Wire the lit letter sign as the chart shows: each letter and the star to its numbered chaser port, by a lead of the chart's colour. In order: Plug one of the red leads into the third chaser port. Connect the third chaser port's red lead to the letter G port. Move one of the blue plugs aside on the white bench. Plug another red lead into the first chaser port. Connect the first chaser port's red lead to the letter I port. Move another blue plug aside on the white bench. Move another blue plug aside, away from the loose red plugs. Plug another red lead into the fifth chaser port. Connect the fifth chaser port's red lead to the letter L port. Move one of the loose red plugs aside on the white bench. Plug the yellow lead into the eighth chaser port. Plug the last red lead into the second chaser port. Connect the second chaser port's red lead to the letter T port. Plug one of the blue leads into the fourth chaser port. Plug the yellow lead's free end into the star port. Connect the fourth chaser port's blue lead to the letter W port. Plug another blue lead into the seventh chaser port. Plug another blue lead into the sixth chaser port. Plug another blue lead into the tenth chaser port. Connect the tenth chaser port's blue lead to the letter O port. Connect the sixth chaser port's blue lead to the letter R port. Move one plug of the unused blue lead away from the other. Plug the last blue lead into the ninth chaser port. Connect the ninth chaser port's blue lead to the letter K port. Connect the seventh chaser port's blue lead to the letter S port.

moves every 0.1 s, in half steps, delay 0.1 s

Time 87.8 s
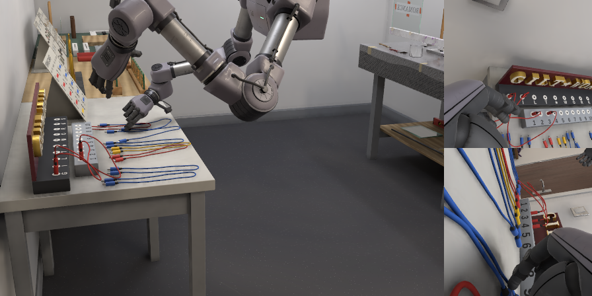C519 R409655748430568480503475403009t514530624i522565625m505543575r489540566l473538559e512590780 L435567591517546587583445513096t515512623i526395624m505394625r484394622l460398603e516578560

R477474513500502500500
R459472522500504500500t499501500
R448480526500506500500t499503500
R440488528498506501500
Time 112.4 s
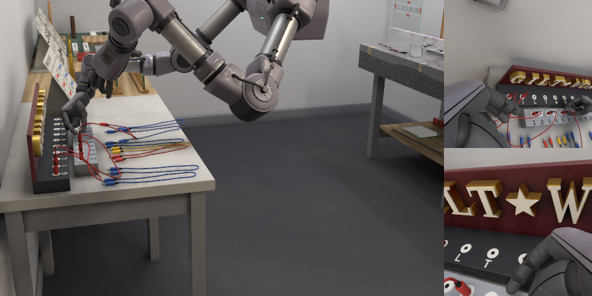C519 R382639686537573443408523469002t515535625i522559626m505544575r489540567l473538560e466585724 L435567591517546587583445513096t515512623i526395624m505394625r484394622l460398603e516578560

R500512496
R503514497
R506518500t500503499i500498499
R507518502t500510497i499491497m500500498r500500498l500500499
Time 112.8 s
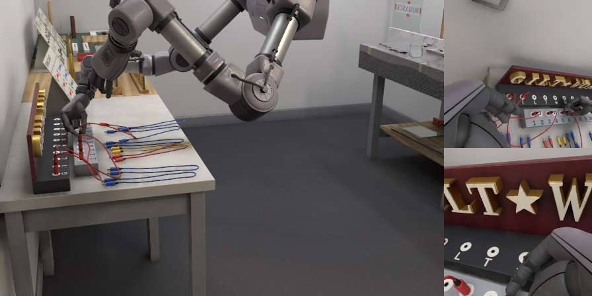C519 R381640686538573443408523468000t515535624i521557625m505544574r489540566l473538559e465584724 L435567591517546587583445513096t515512623i526395624m505394625r484394622l460398603e516578560

R506518500t501517495i499484494m500500497r500500497l500500497
R507516502t502521493i498480491m500500497r500500497
R508518504m500500497r500500497l500500498
Rt503518493i499485493m500500497r500500497l500500498
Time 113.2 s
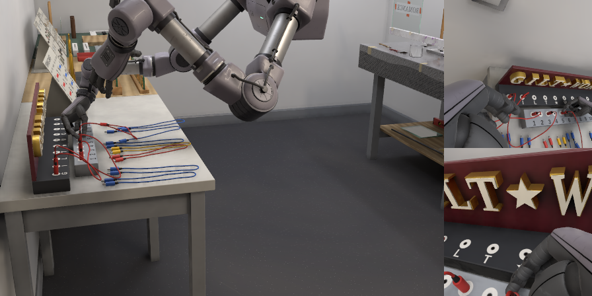C519 R382642686538573443408522468000t514536624i521555625m505544571r489540563l473538557e465584723 L434567591517546587583445513096t515512623i526395624m505394625r484394622l460398603e516578560

Rt502509496i500493497m500500497r500500497l500500498
Rt502506498i500496499m500500497r500501497l500500498
Rt501505498i500497499m500500497r500501497l500501498
Rt501505499i500497499
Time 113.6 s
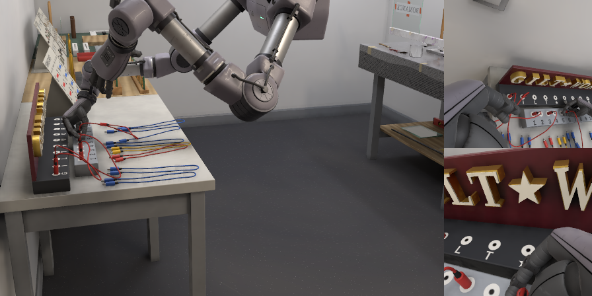C519 R383644685538573443408522467000t515542623i521550623m505544567r489540559l473538554e465585723 L435567591517546587583445513096t515512623i526395624m505394625r484394622l460398603e517578560

R500502504t500501500i500501500m500500501r500499501l500500501
R500498500500500500500t500495501i501506502m500500506r500499506l500499504
R496490501t500490501i501510502m500500506l500499505
R492482503t500491501i501510502m500500506r500500506l500500505
